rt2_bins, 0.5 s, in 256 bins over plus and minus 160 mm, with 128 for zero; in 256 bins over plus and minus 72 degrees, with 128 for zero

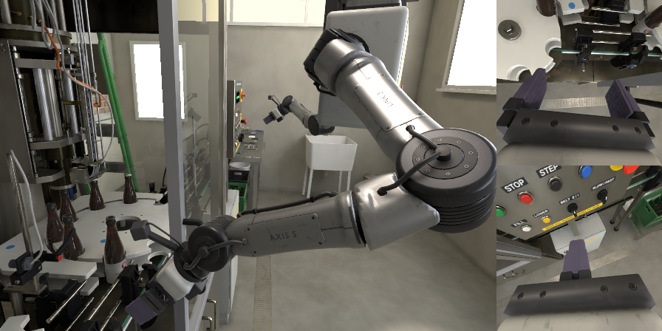R 593 -665 1330, 79 10 -61, 14 -99 3, 0. L 240 597 1184, 69 16 -71, 25 -97 3, 94. Base. Camera -110 918 1555, 44 -85 -28, -88 -46 3

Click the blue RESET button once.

0 128 128 128 128 128 128 255 128 128 128 128 128 128 0 150 79 134
